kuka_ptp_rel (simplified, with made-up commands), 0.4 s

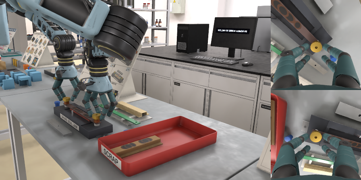R joints 58 42 -89 113 -120 81 146, 370 -119 919, 0 0 -100, -30 96 0, 33, tips 19 -25 131, 19 25 131, -19 24 131, -19 -24 131. L joints 87 39 -121 115 -108 61 -142, 366 133 919, 0 0 -100, -73 69 0, 33, tips 18 24 131, 19 -25 131, -19 -24 131, -19 24 131. Torso joints 831. Base. Camera -53 -843 1232, 60 75 -27, 78 -62 0

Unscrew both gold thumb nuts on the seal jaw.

R: PTP_REL {A1 0.00, A2 0.23, A3 -0.02, A4 0.19, A5 -0.14, A6 0.00, A7 1.57}
R: GRIP(32.8)
L: PTP_REL {A1 0.04, A2 0.03, A3 0.02, A4 -0.01, A5 0.10, A6 0.01, A7 -1.68}
L: GRIP(32.4)
